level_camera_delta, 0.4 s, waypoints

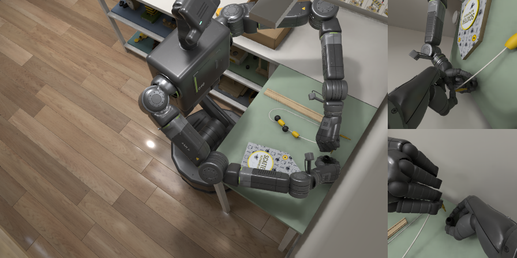R 312 1260 456, 16 66 74, 98 1 -21, 12, tips 15 27 124, 15 62 126, 7 45 62, -10 43 56, -22 42 51. L 323 1186 467, 44 79 -44, 71 0 70, 0, tips 18 -40 107, 19 -52 108, 7 -45 63, -10 -43 56, -22 -42 51. Base. Camera 1283, -14 89 44, 99 16 0

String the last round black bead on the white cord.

R500500501499500500488t501509498i501492498m500500500r500500500l501499500 L495503499t501495497i501504498m500500500r500500500l500500500 B500500500
